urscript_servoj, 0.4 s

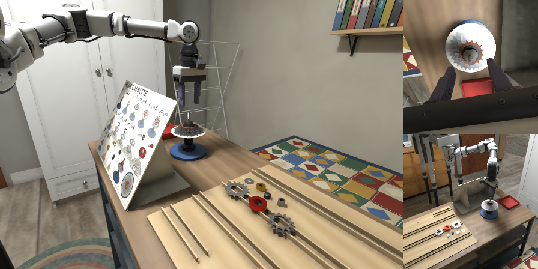R joints -57 107 92 100 73 85 -135, 745 56 210, 0 -1 -100, -100 -7 0, 54. Torso joints 686. Base. Camera 345 -548 377, 56 74 -38, 80 -60 3
servoj([-1.0012, 1.8720, 1.6031, 1.7439, 1.2703, 1.4879, -2.3636])
rq_move(130)
set_torso([0.686])
set_base([0.000, 0.000, 0.0000])

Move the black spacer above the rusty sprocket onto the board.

servoj([-1.0084, 1.8543, 1.6293, 1.7502, 1.2945, 1.4658, -2.3574])
